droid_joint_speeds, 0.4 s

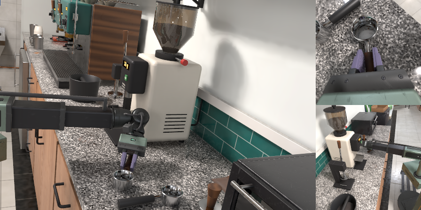R joints -53 143 143 -45 -106 -75, 530 436 36, 39 -63 -68, -85 -53 0, 23. Torso joints 590. Base. Camera 1152 -336 583, -54 78 -30, 78 60 15

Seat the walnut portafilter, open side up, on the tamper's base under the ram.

[-0.01, 0.001, 0.001, -0.02, -0.01, 0.00, 1.00, 0.003, 0.000, 0.000, 0.000]
